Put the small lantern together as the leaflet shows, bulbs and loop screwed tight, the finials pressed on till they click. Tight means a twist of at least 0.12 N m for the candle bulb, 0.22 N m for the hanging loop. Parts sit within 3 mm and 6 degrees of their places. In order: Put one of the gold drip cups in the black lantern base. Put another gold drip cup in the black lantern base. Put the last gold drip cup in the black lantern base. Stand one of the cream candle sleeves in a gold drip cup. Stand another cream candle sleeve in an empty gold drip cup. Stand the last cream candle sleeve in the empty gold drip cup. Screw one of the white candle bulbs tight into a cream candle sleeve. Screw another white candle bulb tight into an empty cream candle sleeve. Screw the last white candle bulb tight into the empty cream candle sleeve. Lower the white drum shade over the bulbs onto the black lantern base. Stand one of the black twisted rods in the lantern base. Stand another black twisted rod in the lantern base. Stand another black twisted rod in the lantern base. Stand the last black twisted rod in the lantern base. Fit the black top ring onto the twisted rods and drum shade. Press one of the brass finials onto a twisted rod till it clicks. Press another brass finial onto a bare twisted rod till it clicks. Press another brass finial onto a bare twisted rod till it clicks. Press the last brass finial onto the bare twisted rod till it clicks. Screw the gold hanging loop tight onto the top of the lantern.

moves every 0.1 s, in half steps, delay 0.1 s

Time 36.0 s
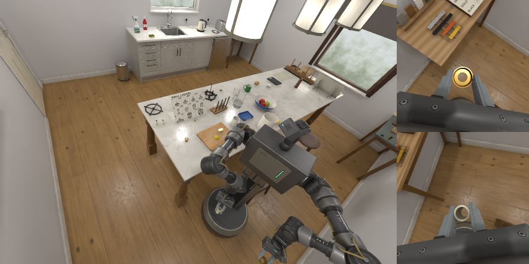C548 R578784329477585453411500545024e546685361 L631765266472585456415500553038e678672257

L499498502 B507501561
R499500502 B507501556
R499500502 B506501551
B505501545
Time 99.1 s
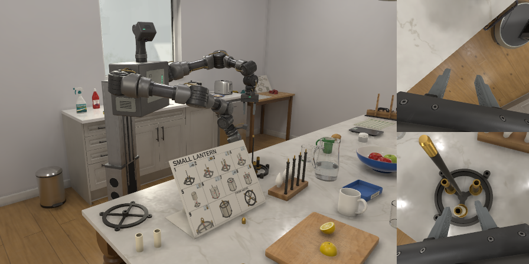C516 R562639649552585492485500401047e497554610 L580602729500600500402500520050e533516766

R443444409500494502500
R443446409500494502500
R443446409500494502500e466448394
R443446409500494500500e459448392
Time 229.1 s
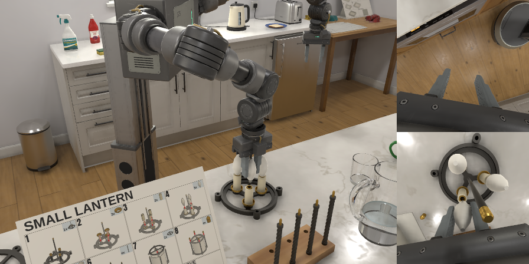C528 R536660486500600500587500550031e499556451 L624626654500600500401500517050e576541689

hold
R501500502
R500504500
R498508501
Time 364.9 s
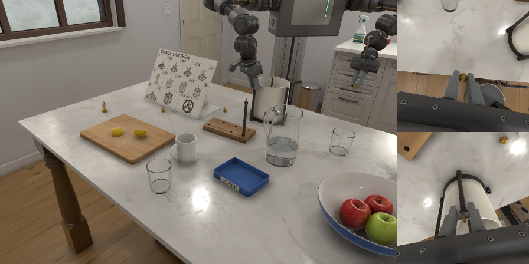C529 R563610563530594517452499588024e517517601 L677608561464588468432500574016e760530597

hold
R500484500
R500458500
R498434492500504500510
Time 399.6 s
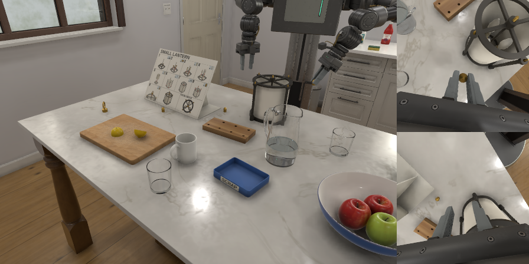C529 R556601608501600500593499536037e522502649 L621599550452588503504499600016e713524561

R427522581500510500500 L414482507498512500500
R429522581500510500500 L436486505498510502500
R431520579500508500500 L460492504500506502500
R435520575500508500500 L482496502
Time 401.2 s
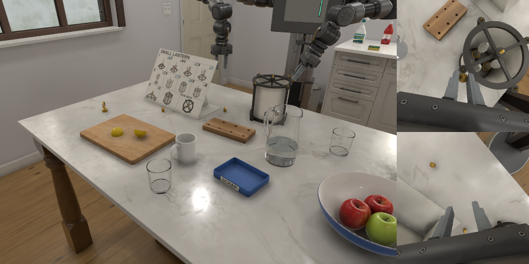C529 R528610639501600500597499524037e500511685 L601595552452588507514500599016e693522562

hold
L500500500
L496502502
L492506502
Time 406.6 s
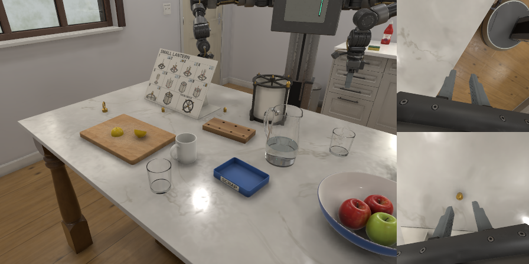C529 R503636658500600500592500461037e496529705 L672610568501600500539500592028e726516563

hold
R498518508
R496538516500502500500
R496554516
R496554510
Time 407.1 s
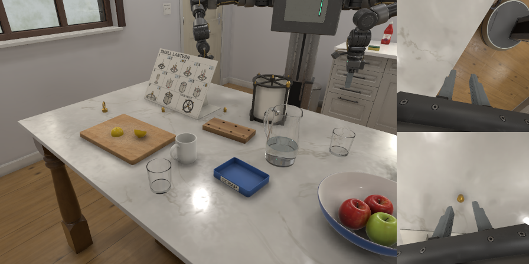C529 R502640659500600500592500460037e496530705 L672610568501600500539500592028e726516563

R498550504
R500544502
R502526500
R500510500
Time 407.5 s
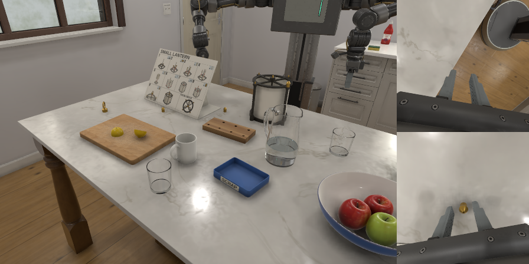C529 R502650660500600500592500460037e497536703 L672610568501600500539500592028e726516563

hold
hold
R500500500500500500462
hold
hold
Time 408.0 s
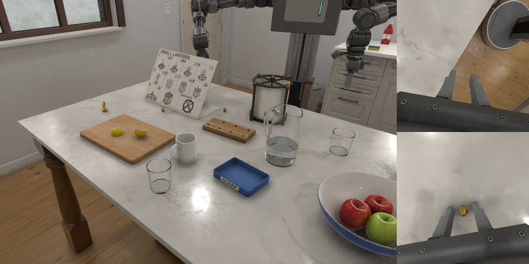C529 R502651660500600500592500460037e497537703 L672610568501600500539500592028e726516563

hold
hold
hold
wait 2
R508474494500498500500
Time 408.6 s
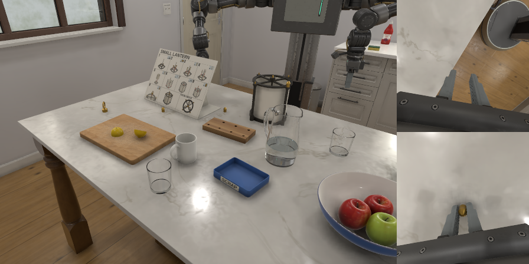C529 R502651660500600500592500460016e497537702 L672610568501600500539500592028e726516563

R518450486500494500500
R538438466500488500500
R559442451500482500500
R573444437502478500500
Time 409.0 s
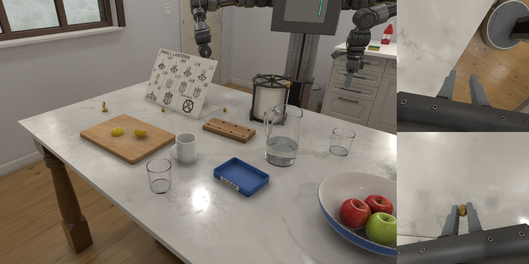C529 R507642656500600500594500465016e497533703 L672610569501600500539500592028e726516563

R575444433502476500500
R575446433502476500500
R575446435500476500500
R575448437500476500500
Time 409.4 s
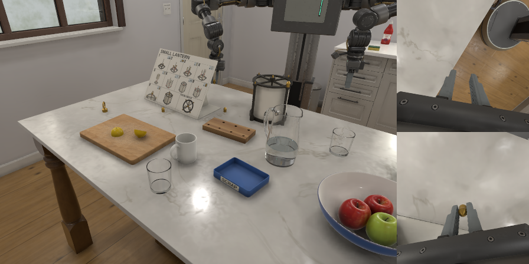C529 R521631643500600500598501481016e498530691 L672610568501600500539500592028e726516563

R575448437500476498500e525470420
R575448435500476500500e531464414
R573446435500476500500
R573446435500476500500
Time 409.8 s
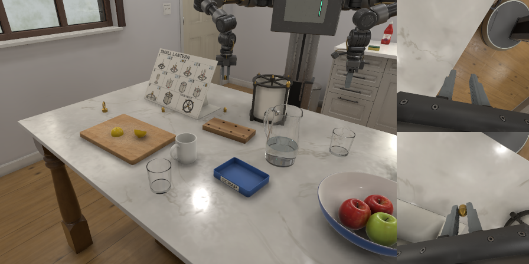C529 R536621630499600500600501497016e503524675 L672610568501600500539500592028e726516563

R575446437500476498500
R575448437500476500500
R575448437500476500500e553460425
R575446435500478500500e565440423
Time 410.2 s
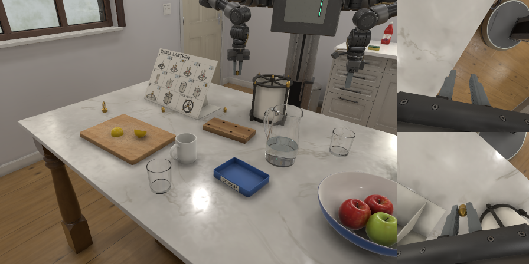C529 R550611618500600500599500513016e511518660 L672610568501600500539500592028e726516563

R575446435500478500500e565440431
R573448437500476500500e567454437
R571454439500476500500e563466445
R561468447500480500500e561476451
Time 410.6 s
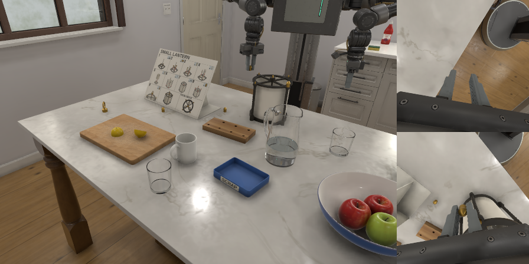C529 R565600605500600500596500529016e524508646 L672610568501600500539500592028e726516563

R546482458500486500500
R526492476500492498500
hold
R500500500
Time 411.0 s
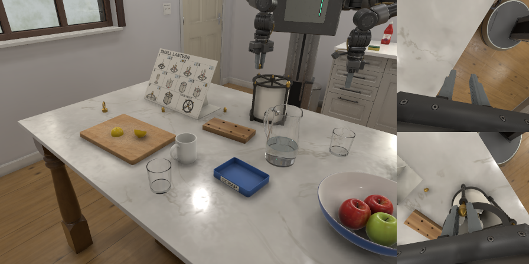C529 R573597598500600500593500537016e533505638 L672610568501600500539500592028e726516563

hold
hold
R502502500
R502506498500500502500
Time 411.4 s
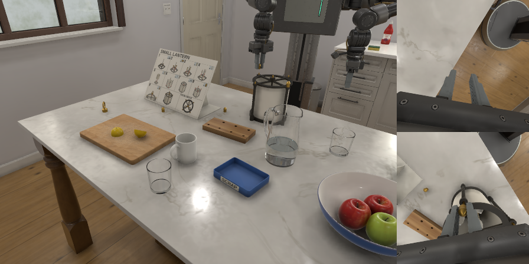C529 R573597598500600500593500537016e533505638 L672610568501600500539500592028e726516563

R502510498
R500512498
R500512500
R500512500
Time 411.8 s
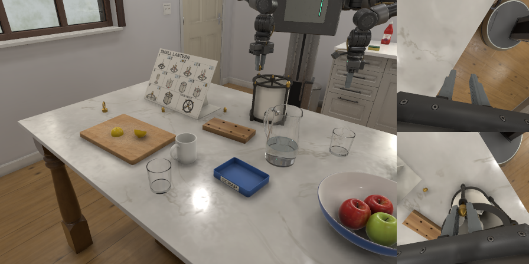C529 R573599597500600500593500537016e534506637 L672610568501600500539500592028e726516563

R500512500
R500512500
R500512500
R500510500
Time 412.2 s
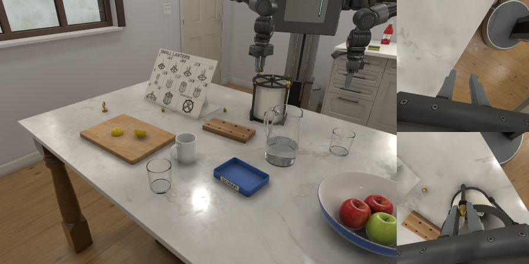C529 R573601597500600500593500537016e534508637 L672610568501600500539500592028e726516563

R500510500
R500510500
R500512502
R500512500
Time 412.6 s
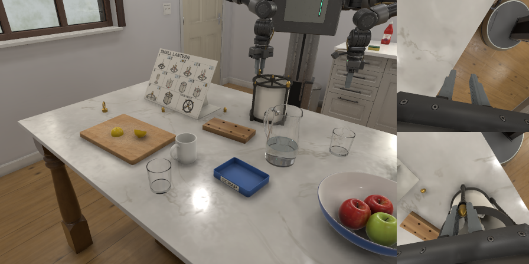C529 R573603597500600500593500537016e534509636 L672610568501600500539500592028e726516563

R500512500
R500516500
R500518502
hold
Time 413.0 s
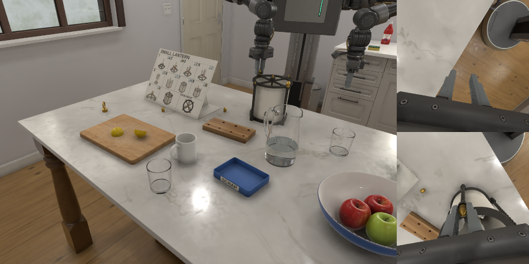C529 R573604597499600500593501537016e534510636 L672610569501600500539500592028e726516563

hold
R498510500
R498506502502500500512
hold
hold
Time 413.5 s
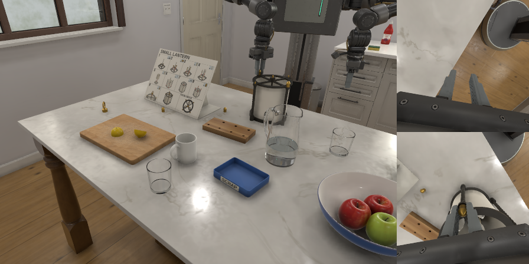C529 R573604597499600500593501537016e534510636 L672610568501600500539500592028e726516563

R500502500
R500498500
R500472500500500498500
R498446500500498498510e498456510
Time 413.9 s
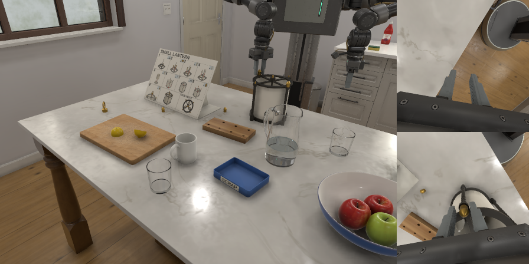C529 R573604597499600500593500537028e534510636 L672610568501600500539500592028e726516563

R488436500504486502500e508436508
R478446500508472508500e524430500
R466462498512456514500e538442490
R458474494516444518500
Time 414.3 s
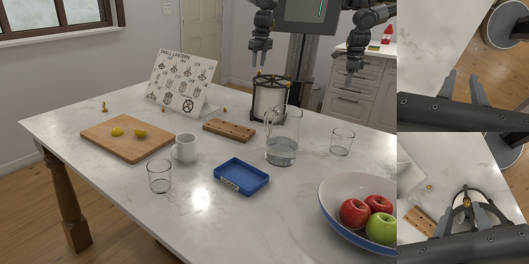C529 R570593597497600503587501549038e536500637 L672610568501600500539500592028e726516563

R452482492518436520500
R448484491518432522500
R444482493518430522500
R444482493518430522500
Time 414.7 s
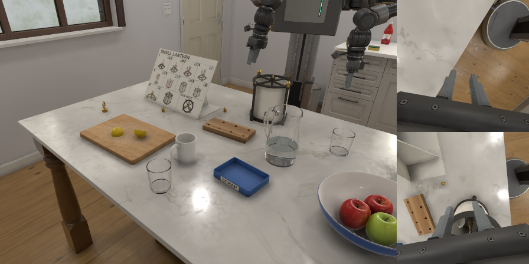C529 R560589596480597510558504581038e544493634 L672610568501600500539500592028e726516563

R444482489514430524500e538470492
R444482487510430526500
R444482483502432528500
R446482483496432528500e490480514
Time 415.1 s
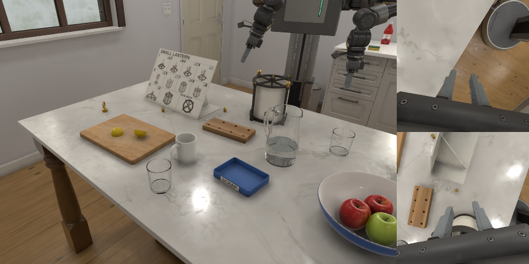C529 R549586593460592504514502599038e551487633 L672610568501600500539500592028e726516563

R446482483494432528500
R446480481492432528500e466486526
R450482481492432526500e456494530
R458486482492436526500e438510533
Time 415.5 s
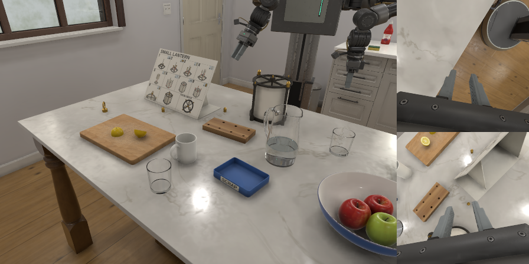C529 R539582590448582478467504594038e548483636 L672610568501600500539500592028e726516563

R466494484494444522500e436522533
R476508488494454518500e436538529
R482540492496472512500e452554512
R486572496498488506500e462580496
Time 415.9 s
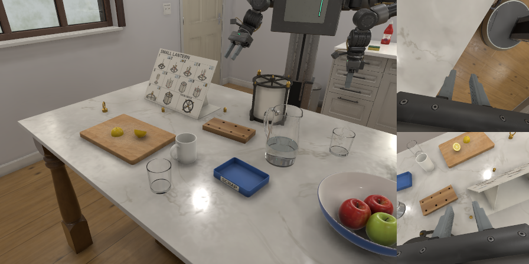C529 R533582587448574456436500576038e536487643 L672610568501600500539500592028e726516563

R490594498e472598486
R496600498
R500600500e484602490
R502600502e486602498
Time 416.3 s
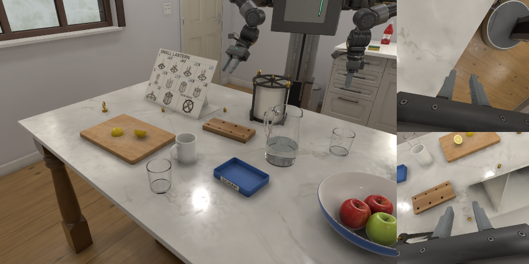C529 R531600586448573455434499575038e530504641 L672610568501600500539500592028e726516563

R500598504e486604504
R500598502e486606510
R500600502e490606516
R500596500e498584510
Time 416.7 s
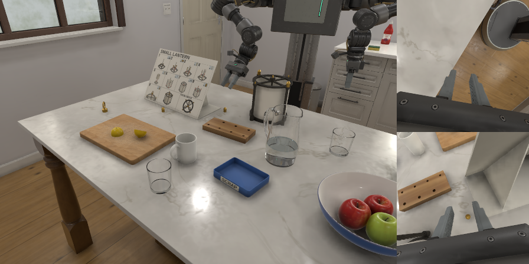C529 R531620586448573455434499575038e527524641 L672610568501600500539500592028e726516563

R500578500
R502560500
R502532500
hold
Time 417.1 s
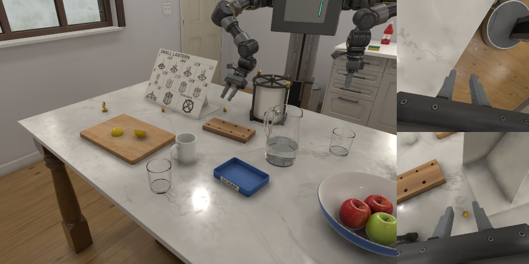C529 R531635586448573455434499575038e528538642 L672610568501600500539500592028e726516563

R500500500
hold
hold
R500516500500508498500
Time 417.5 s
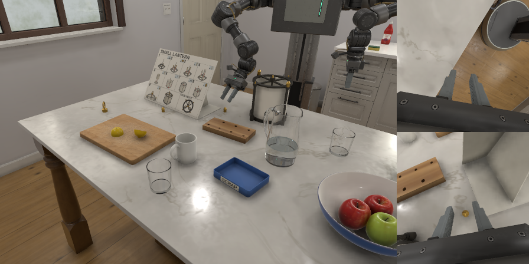C529 R531635586448573455434499575038e528539642 L672610568501600500539500592028e726516563

R500532500500514498500
R502548500500514498500
R500552500
R502554500e512542504
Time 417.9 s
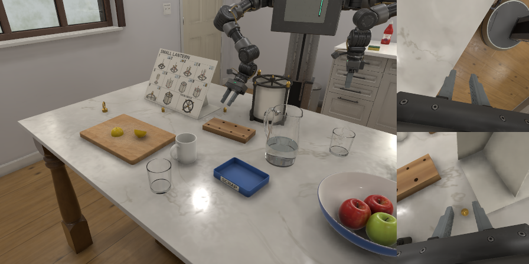C529 R531642586446573459440500580038e531544641 L672610568501600500539500592028e726516563

R500546502e506542512
R500528502e500530512
hold
hold
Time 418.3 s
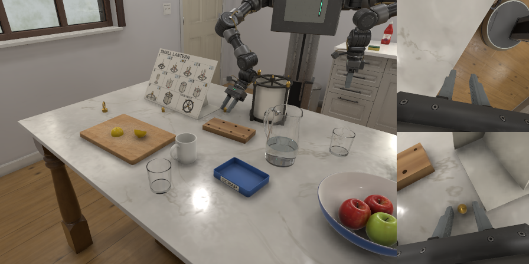C529 R531650586446573459440500580038e533552642 L672610568501600500539500592028e726516563

hold
hold
R500500500500500500462
hold
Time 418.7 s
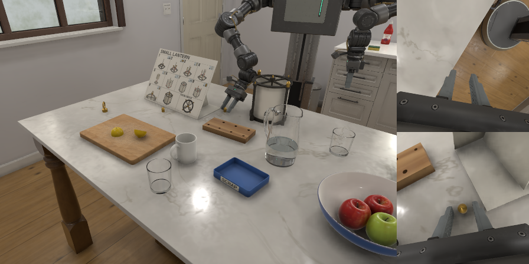C529 R531649586446573459440500580038e533552643 L672610568501600500539500592028e726516563

hold
hold
hold
hold
hold
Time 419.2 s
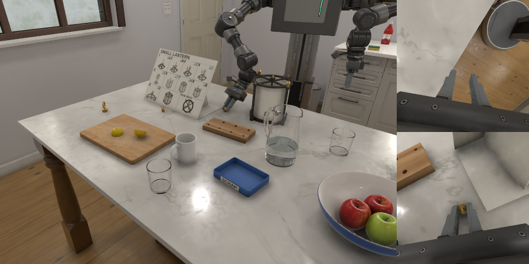C529 R531650586446573459440500580016e533552643 L672610568501600500539500592028e726516563

hold
R500474500
R500444500
R500410500
R500396500
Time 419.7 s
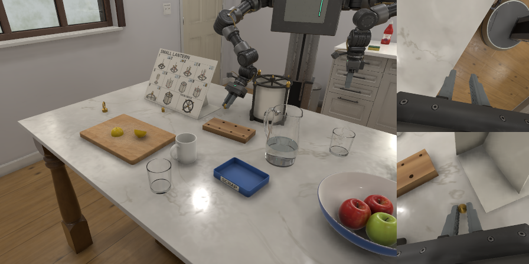C529 R531643586446573459439500580016e531549643 L672610568501600500539500592028e726516563

R498384500e480430498
R498382500e492412488
R500380498e504388478
R500380498e516368472
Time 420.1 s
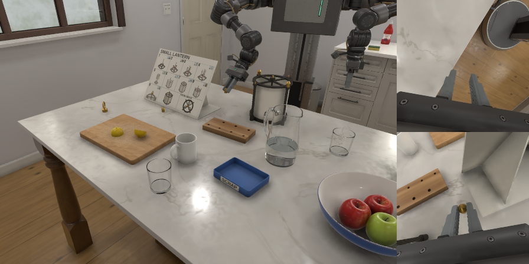C529 R531620586446573458439501579016e527536643 L672610568501600500539500592028e726516563

R498380500e520366482
R500380502e522366494
R502382500e516386506
R506388496502498500500e506414516
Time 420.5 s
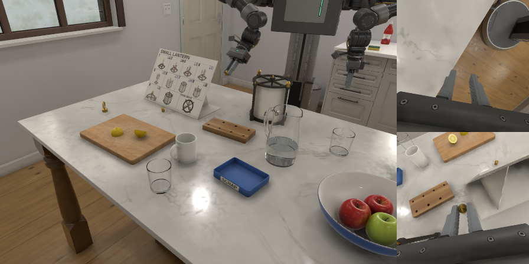C529 R532597586446573458439501580016e529510640 L672610568501600500539500592028e726516563

R516426488502482500500
R524466480500462500500
R536502470500444500500
R546516464500432498500
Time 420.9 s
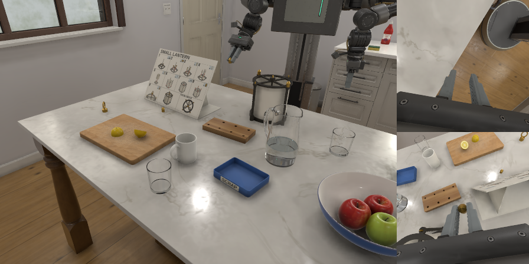C529 R535584584453573451427500569016e528499645 L672610568501600500539500592028e726516563

R552524463498428498500
R556524465498426498500e439544559
R560524465498424498500e449544553
R560522465498424500500e462540544
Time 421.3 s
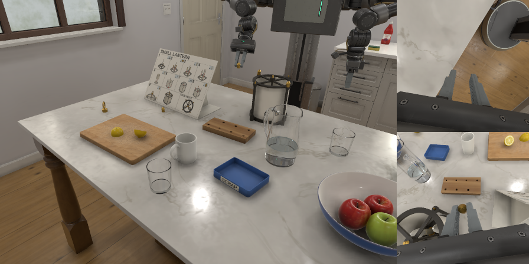C529 R546589576481574436404499528016e517505654 L672610568501600500539500592028e726516563

R556522467496428500500e474542528
R550520471496436498500e486532514
R542518478498446498500
R532514484498456498500
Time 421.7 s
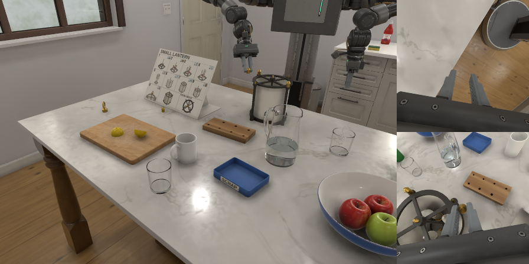C529 R556593570512573433402500482016e512512659 L672610568501600500539500592028e726516563

R524512490500470498500
R516508494500480500500
R508502496500490500500
hold
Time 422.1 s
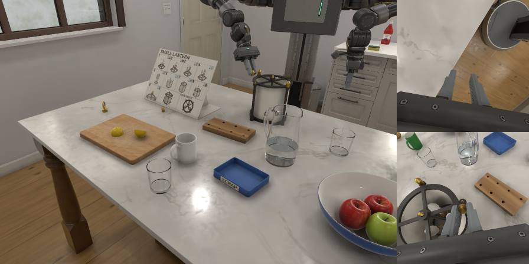C529 R560595568525573436407500464016e512515659 L672610568501600500539500592028e726516563

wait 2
R502502500
R504504496
R504506492
R504506490
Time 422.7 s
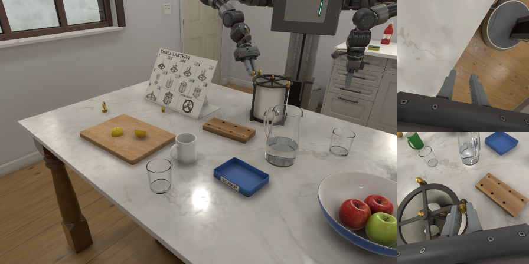C529 R561595568525573437407500463016e512515658 L672610568501600500539500592028e726516563

R504506490
R504506490
R504506492
R504506492
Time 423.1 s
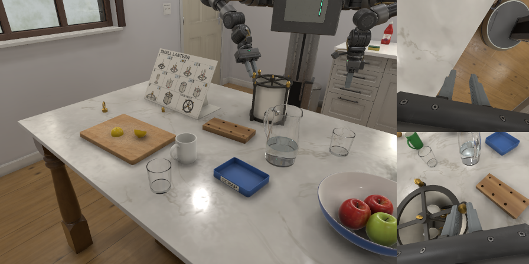C529 R562597566525573437407500463016e514516656 L672610568501600500539500592028e726516563

R504504492
R504504490
R504506490
R504508490
